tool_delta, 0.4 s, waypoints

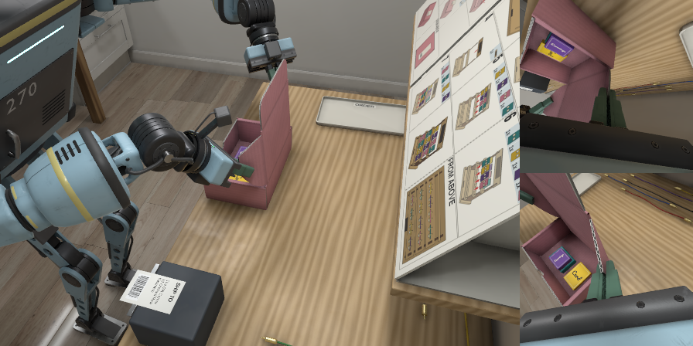R -45 545 589, 61 68 41, 60 -5 -80, 2. L 35 543 843, 27 68 -68, 94 -5 33, 2. Base. Camera 682, -2 69 73, 100 3 0

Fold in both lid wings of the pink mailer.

R502486502474500526498 L498486502474500473498 B500500500
